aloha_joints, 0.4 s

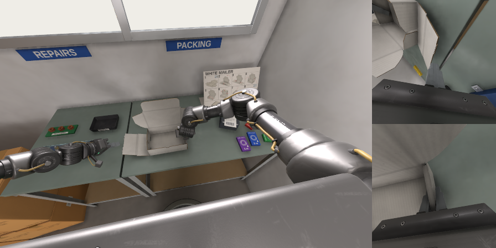R joints 72 10 -110 85 -55 -42 -21, 572 -79 29, 48 0 -88, 1 -100 0, 9. L joints 71 62 -116 102 -3 -4 -52, 531 315 84, 51 -53 -68, -1 79 -62, 0. Torso joints 805. Base. Head -10 52. Camera 123 -13 714, 61 -11 -79, -18 -98 0
[1.239, 1.088, -2.026, 1.779, -0.049, -0.070, -0.905, 0.00, 1.265, 0.182, -1.921, 1.482, -0.961, -0.741, -0.372, 0.09, 0.805, 0.000, 0.000, 0.000, -0.176, 0.909]

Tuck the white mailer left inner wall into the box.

[1.160, 0.996, -2.017, 1.740, -0.002, -0.147, -0.925, 0.14, 1.258, 0.182, -1.933, 1.487, -0.937, -0.771, -0.378, 0.07, 0.805, 0.000, 0.000, 0.000, -0.176, 0.909]
